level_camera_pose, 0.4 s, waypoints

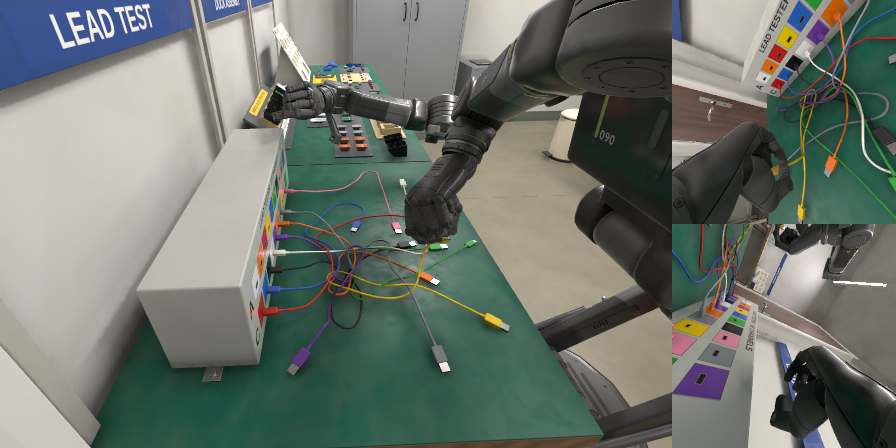R -138 232 753, -89 6 -45, 41 -32 -85, 10, tips 17 29 107, 18 65 108, 6 44 74, -10 41 66, -22 39 59. L 151 339 435, 17 91 -38, 91 0 41, 0, tips 17 -39 107, 19 -51 108, 7 -45 63, -10 -43 56, -22 -42 51. Base. Camera 431, -1 56 83, 100 2 0
R466558438411506455541468415010t500500500i500500500m500500500r500500500l500500500 L538585359517591462591500541000t500500500i500500500m500500500r500500500l500500500 B500500500

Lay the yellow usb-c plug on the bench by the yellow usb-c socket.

L533578370505591459599500513000t503483489i503514490r500501500 B500501500
